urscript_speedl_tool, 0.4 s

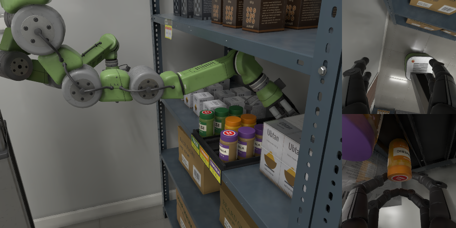R 375 388 846, 67 72 -17, 24 0 97, 44, tips 18 -28 146, 18 32 147, -18 5 138, -18 -5 138. L -294 459 1361, 0 100 0, 49 0 -87, 126, tips 18 74 147, 18 -74 147, -18 -74 147, -18 74 147. Base. Camera 496, -2 39 92, 100 4 0

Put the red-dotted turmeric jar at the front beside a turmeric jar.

speedl(in_tool([-0.005, 0.000, -0.108, -0.28, -0.30, -0.25]), a=5) # right
rq_move(196) # right
set_thumb([0.002, 0.011, -0.005]) # right
set_index([0.000, -0.007, -0.004]) # right
set_middle([0.000, -0.005, 0.001]) # right
set_ring([0.000, 0.004, -0.002]) # right
speedl(in_tool([0.000, 0.000, 0.000, 0.00, 0.00, 0.00]), a=5) # left
rq_move(0) # left
set_thumb([0.000, 0.000, 0.000]) # left
set_index([0.000, 0.000, 0.000]) # left
set_middle([0.000, 0.000, 0.000]) # left
set_ring([0.000, 0.000, 0.000]) # left
set_base([0.000, 0.000, 0.000])
